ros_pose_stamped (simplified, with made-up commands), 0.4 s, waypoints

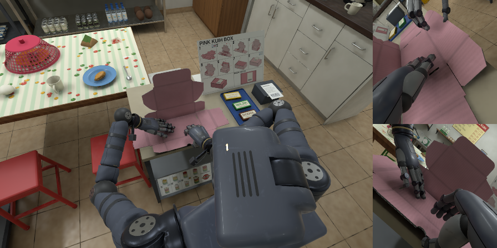R 454 -35 816, 43 8 -90, 88 19 43, 46, tips 15 13 125, 21 74 125, 4 74 126, -12 75 122, -27 76 109. L 554 123 765, 1 -1 -100, 4 100 -1, 32, tips 56 -104 74, 26 -144 96, 3 -157 98, -19 -146 97, -40 -123 85. Base. Camera 2 169 1596, 56 -22 -80, -34 -94 3
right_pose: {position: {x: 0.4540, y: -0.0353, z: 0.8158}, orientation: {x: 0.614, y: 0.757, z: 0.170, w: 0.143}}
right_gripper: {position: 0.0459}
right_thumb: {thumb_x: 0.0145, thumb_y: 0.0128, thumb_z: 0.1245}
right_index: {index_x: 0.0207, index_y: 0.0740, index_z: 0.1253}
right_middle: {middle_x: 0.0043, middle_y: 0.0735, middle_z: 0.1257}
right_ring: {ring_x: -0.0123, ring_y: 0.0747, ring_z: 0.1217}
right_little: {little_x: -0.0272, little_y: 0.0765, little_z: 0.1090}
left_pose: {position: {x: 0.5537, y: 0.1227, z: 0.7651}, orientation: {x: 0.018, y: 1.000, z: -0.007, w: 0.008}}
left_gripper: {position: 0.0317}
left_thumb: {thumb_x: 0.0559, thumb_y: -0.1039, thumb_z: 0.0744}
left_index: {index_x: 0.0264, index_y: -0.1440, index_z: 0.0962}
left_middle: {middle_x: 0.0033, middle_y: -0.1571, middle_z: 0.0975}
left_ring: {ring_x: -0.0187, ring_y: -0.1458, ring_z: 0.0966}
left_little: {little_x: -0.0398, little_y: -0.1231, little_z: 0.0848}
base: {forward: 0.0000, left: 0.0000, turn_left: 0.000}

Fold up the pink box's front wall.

right_pose: {position: {x: 0.4742, y: -0.0338, z: 0.8356}, orientation: {x: 0.598, y: 0.791, z: 0.101, w: 0.081}}
right_gripper: {position: 0.0286}
right_thumb: {thumb_x: 0.0154, thumb_y: 0.0245, thumb_z: 0.1237}
right_index: {index_x: 0.0206, index_y: 0.0742, index_z: 0.1253}
right_ring: {ring_x: -0.0124, ring_y: 0.0746, ring_z: 0.1217}
right_little: {little_x: -0.0270, little_y: 0.0769, little_z: 0.1092}
left_pose: {position: {x: 0.5525, y: 0.1249, z: 0.7577}, orientation: {x: 0.020, y: 1.000, z: 0.015, w: 0.002}}
left_gripper: {position: 0.0170}
left_thumb: {thumb_x: 0.0558, thumb_y: -0.1041, thumb_z: 0.0742}
left_index: {index_x: 0.0275, index_y: -0.1428, index_z: 0.0975}
left_middle: {middle_x: 0.0052, middle_y: -0.1482, middle_z: 0.1072}
left_ring: {ring_x: -0.0180, ring_y: -0.1480, ring_z: 0.0928}
left_little: {little_x: -0.0398, little_y: -0.1231, little_z: 0.0849}
